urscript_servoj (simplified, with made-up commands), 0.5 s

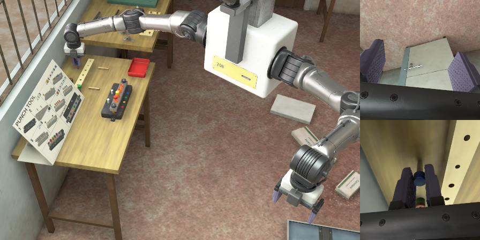R joints -20 69 20 46 76 -76 -89, 207 -848 46, 0 0 -100, -63 78 0, 17. L joints 123 53 -118 63 108 -98 6, 577 511 436, 0 0 -100, 0 100 0, 94. Torso joints 366. Base. Camera 1327 685 1428, -57 -44 -70, -62 78 2
right: servoj([-0.3445, 1.2095, 0.3496, 0.8022, 1.3296, -1.3227, -1.5458])
right: rq_move(209)
left: servoj([2.1538, 0.9242, -2.0681, 1.0991, 1.8799, -1.7110, 0.1108])
left: rq_move(0)
set_torso([0.366])
set_base([0.000, 0.000, 0.0000])

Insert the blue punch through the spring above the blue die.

right: servoj([-0.4108, 1.2207, 0.4090, 0.8438, 1.3398, -1.3388, -1.5237])
right: rq_move(255)
left: servoj([2.1537, 0.9246, -2.0680, 1.1003, 1.8802, -1.7106, 0.1118])
set_base([0.000, 0.000, 0.0002])
